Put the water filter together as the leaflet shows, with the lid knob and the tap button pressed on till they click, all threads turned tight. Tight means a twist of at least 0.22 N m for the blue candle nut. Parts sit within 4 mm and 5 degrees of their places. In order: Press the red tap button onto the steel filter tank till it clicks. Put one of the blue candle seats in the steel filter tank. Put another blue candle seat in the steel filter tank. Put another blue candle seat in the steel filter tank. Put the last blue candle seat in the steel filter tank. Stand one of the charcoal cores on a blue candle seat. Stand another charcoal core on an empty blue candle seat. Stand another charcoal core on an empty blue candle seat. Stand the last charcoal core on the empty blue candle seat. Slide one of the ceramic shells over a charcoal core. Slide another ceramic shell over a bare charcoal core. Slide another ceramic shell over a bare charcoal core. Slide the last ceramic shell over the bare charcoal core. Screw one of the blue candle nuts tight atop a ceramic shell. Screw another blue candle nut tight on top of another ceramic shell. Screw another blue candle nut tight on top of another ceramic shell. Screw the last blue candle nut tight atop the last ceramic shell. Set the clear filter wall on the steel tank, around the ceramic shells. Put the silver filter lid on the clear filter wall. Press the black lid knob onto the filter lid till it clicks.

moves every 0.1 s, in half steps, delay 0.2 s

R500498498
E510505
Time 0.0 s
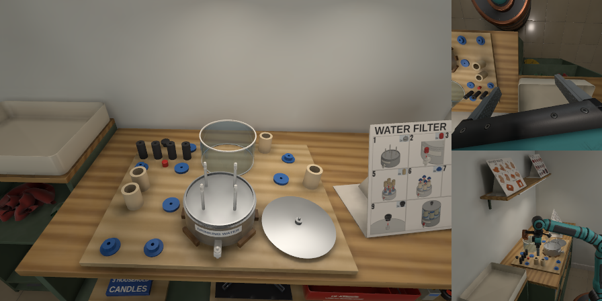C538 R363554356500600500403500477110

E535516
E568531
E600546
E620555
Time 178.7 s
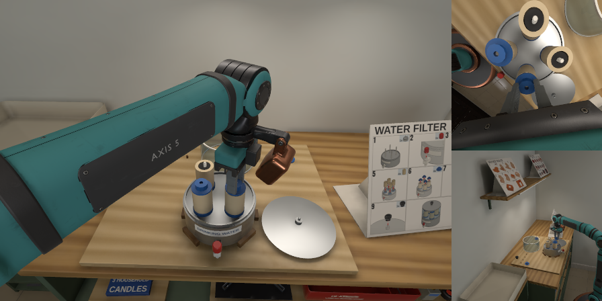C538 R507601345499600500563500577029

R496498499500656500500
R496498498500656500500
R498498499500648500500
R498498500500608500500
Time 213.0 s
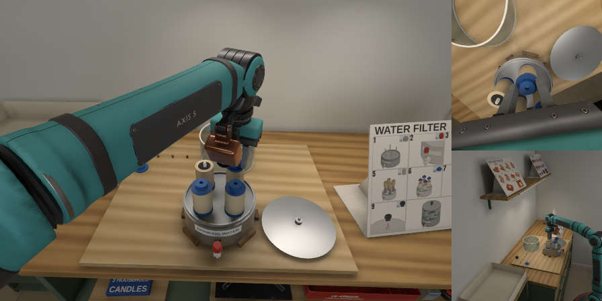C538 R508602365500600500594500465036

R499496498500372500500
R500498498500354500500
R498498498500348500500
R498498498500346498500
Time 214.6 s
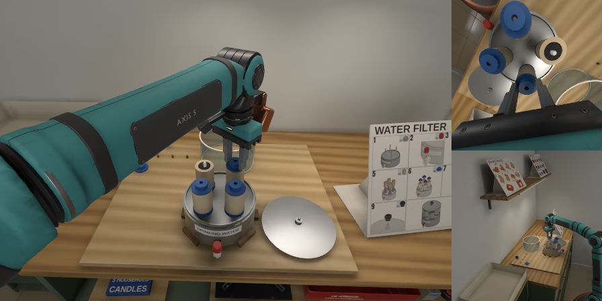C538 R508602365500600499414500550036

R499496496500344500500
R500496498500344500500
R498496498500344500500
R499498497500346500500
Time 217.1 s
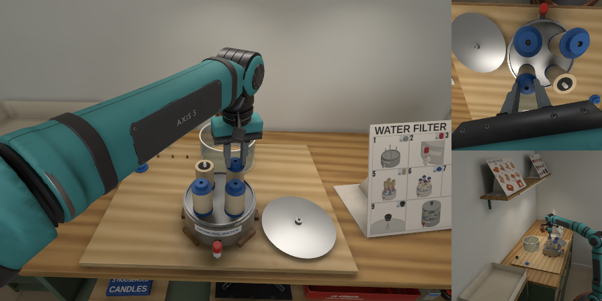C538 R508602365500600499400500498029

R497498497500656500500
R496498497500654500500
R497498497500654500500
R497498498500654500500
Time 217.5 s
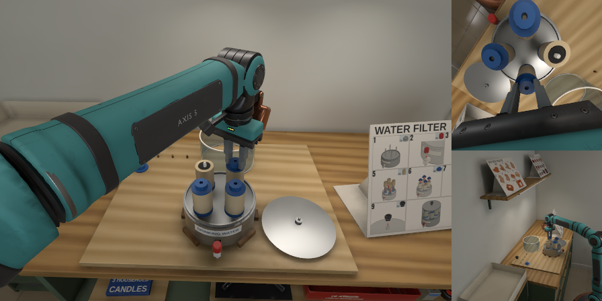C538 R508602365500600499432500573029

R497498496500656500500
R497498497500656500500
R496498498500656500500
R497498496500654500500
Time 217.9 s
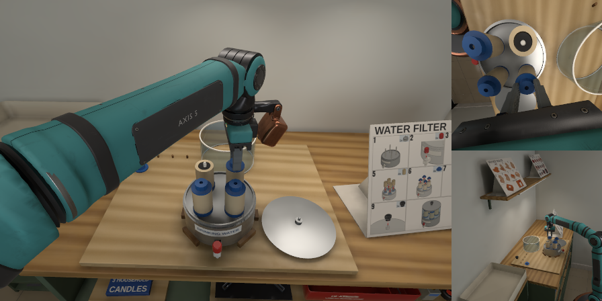C538 R508602365499600500509500600029

R497498497500654500500
R496498498500654500500
R497498497500656500500
R497498498500656500500
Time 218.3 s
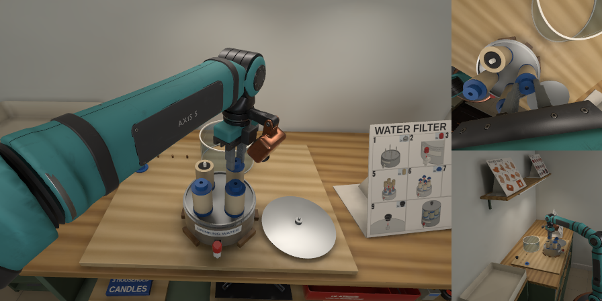C538 R508602365499600500580500560029

R497498497500648500500
R498498498500608500500
R498498498500564500500
hold
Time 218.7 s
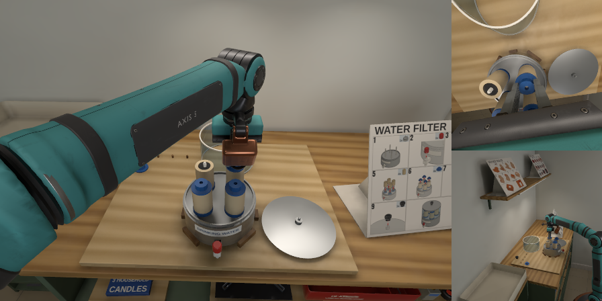C538 R508602365500600501599500483029

hold
hold
hold
R497498499500498500510
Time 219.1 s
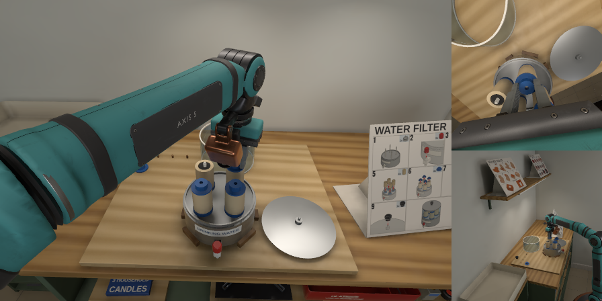C538 R508602365500600501593500464029

R497498499500498500507
hold
R499496496
R499496496500492500500
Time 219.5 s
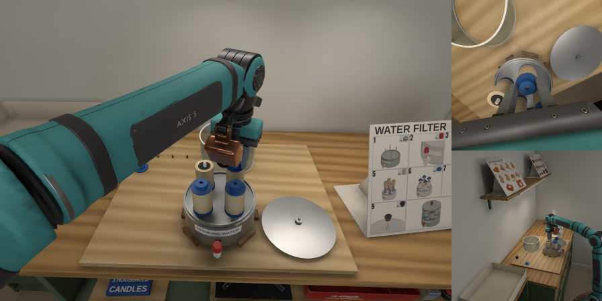C538 R508602365500600500594500465036

R499496496500454500500
R499496496500408500500
R499498498500372500500
R500498498500356498500
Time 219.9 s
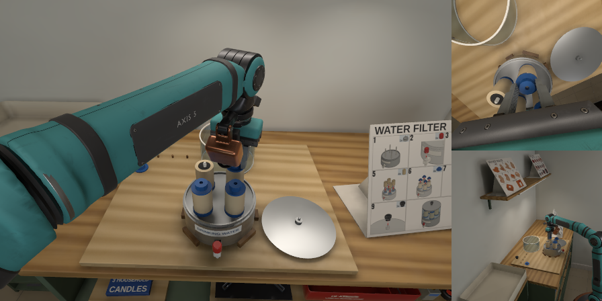C538 R508602365500600500597501476036

R498498498500350498500
R498496498500346498500
R497496497500344500500
R498496496500344500500
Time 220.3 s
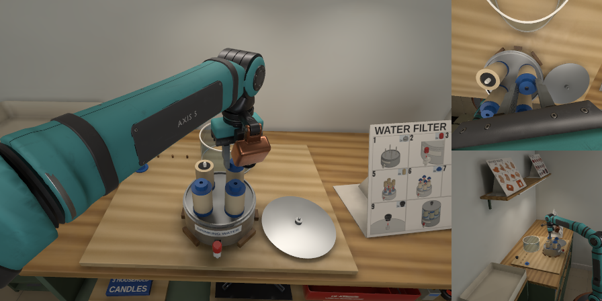C538 R508602365500600500587500550036

R497498497500346500500
R499498498500346500500
R499498498500346500500
R500498498500346500500
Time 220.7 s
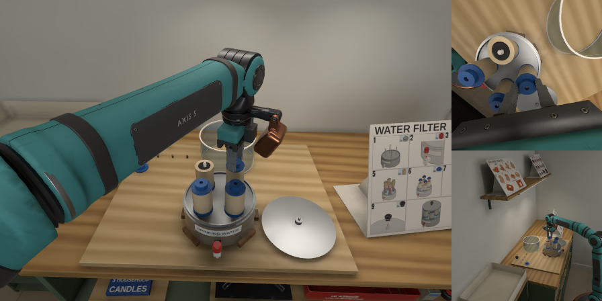C538 R508602365500600500521500598036

R498496498502344500500
R497496497502344501500
R498496496502344501500
R498498496500346500500
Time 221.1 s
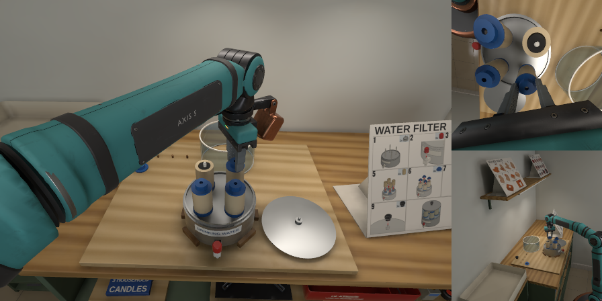C538 R508602365500600500441500581036

R500498497500346500500
R499498498500346500500
R500496498500346500500
R498496498500346500500
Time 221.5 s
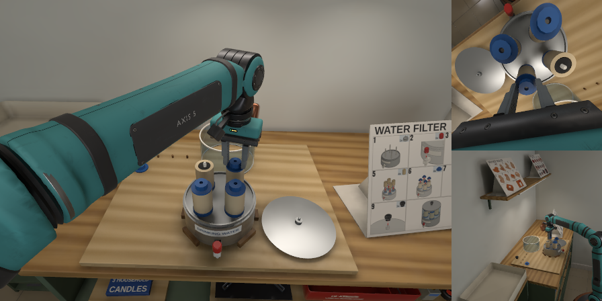C538 R508602364500600500401500511036

R498496498500346500500
R499496497500344500500
R500498497500344500500
R499498499500352500500
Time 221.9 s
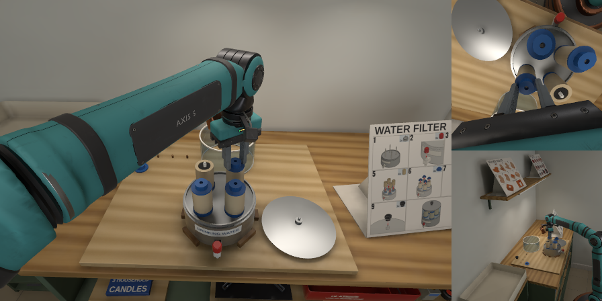C538 R508602365500600500419500442036

R498498497500392500500
R497496499500438500500
hold
R498496498500490500486
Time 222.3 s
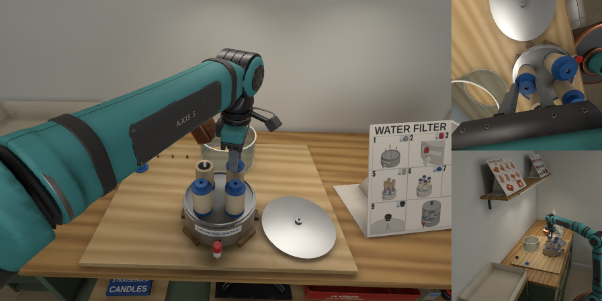C538 R508602365500600500488500401036

hold
hold
hold
R500498498500508500500
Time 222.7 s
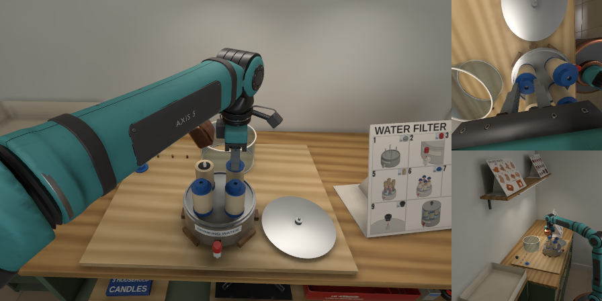C538 R508602365500600500496500400028

R500498498500544500490
R500498496500584500500
R500498496500618500500
R499498496500632500500
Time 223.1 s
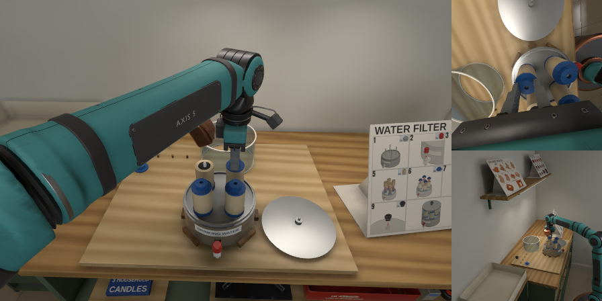C538 R508602365500600500478500402028

R498498496500640500500
R498498497500642500500
R499498496500642500500
R498498496500642500500
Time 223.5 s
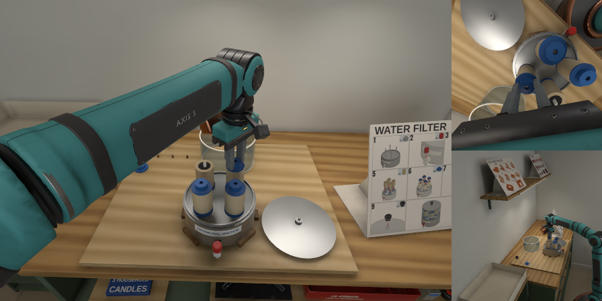C538 R508602365500600500418500442028

R497498497500642500500
R497498495500642500500
R498498496500642500500
R497498496500642500500
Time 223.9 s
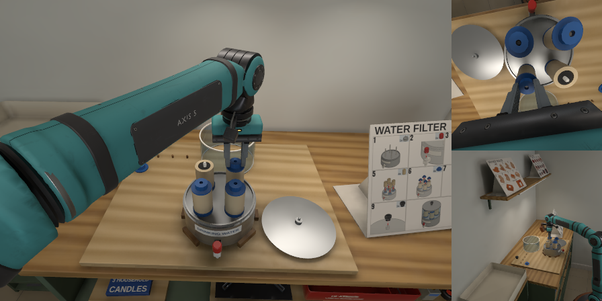C538 R508602365500600500401500515028

R497498497500642500500
R497498495500644500500
R496498496500644500500
R495498496500642500500
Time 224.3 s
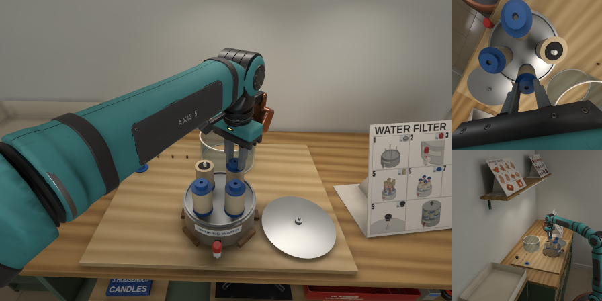C538 R508602365500600500439500579028

R497498496500642500500
R497498497500642500500
R496498498500644500500
R496498498500638500500
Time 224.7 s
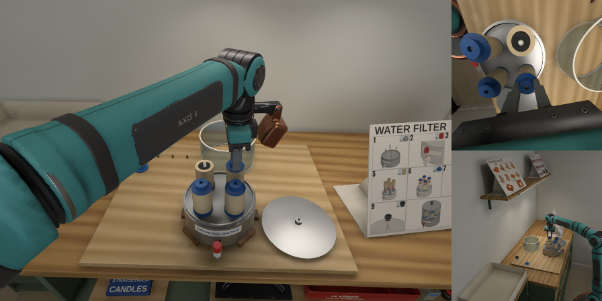C538 R508602365500600500510500599028

R499498496500604500490
R500498496500562500490
R499498496500528500490
hold
